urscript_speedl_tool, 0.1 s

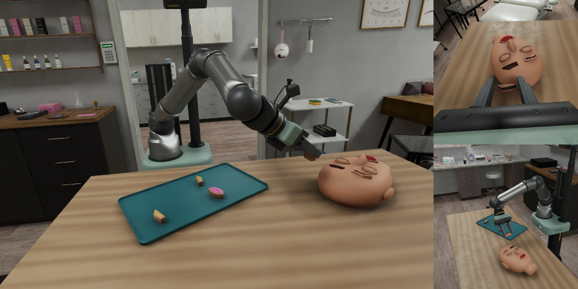R 226 229 564, 77 60 20, 26 0 -97, 42. Camera 363, -2 34 94, 100 5 0

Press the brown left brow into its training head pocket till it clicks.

speedl(in_tool([0.056, 0.051, 0.072, 0.57, 0.06, -0.44]), a=5)
rq_move(181)
